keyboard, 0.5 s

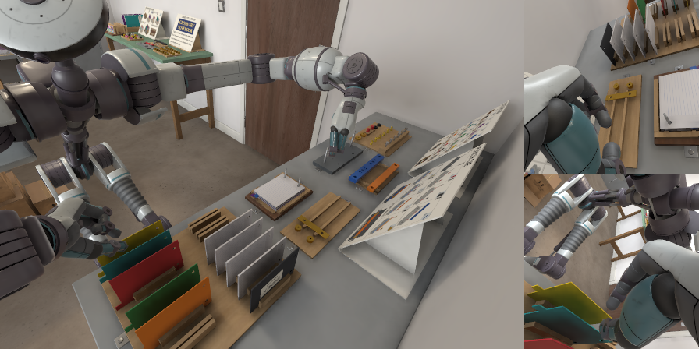R -269 426 313, 38 84 38, -57 -11 81, 4, tips 21 41 153, 24 76 155, 9 54 92. L 254 422 677, 0 100 0, 30 0 95, 12, tips 24 -35 133, 26 -81 135, 8 -54 93. Base. Camera 584, 4 62 79, 100 -6 0

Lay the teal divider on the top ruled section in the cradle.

R> a19 f14 s21 i6 e1 j4 L> x1
